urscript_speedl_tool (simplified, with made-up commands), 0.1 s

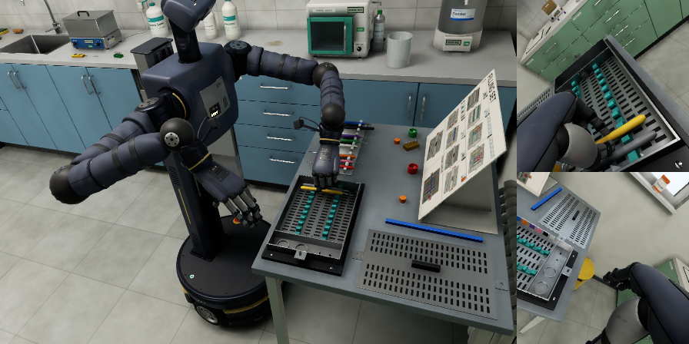R -132 624 664, 0 100 0, 86 0 -51, 96, tips 15 -12 123, 21 106 124, 4 106 125, -13 107 122, -28 104 102. L 92 795 905, -1 100 -3, 35 3 94, 0, tips 15 -35 124, 16 -56 126, 7 -44 65, -10 -42 59, -21 -41 53. Base. Camera 1707, -8 61 79, 99 13 0

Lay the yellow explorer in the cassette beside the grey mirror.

right: speedl(in_tool([0.000, 0.000, 0.000, 0.00, 0.00, 0.00]), a=5)
right: rq_move(0)
right: set_thumb([0.000, 0.000, 0.000])
right: set_index([0.000, 0.000, 0.000])
right: set_middle([0.000, 0.000, 0.000])
right: set_ring([0.000, 0.000, 0.000])
right: set_little([0.000, 0.000, 0.000])
left: speedl(in_tool([0.000, 0.000, 0.000, 0.00, 0.00, 0.00]), a=5)
left: rq_move(255)
left: set_thumb([-0.001, 0.023, 0.010])
left: set_index([0.000, -0.016, 0.004])
left: set_middle([0.000, 0.000, 0.000])
left: set_ring([0.000, 0.000, 0.000])
left: set_little([0.000, 0.000, 0.000])
set_base([0.000, 0.000, 0.00])
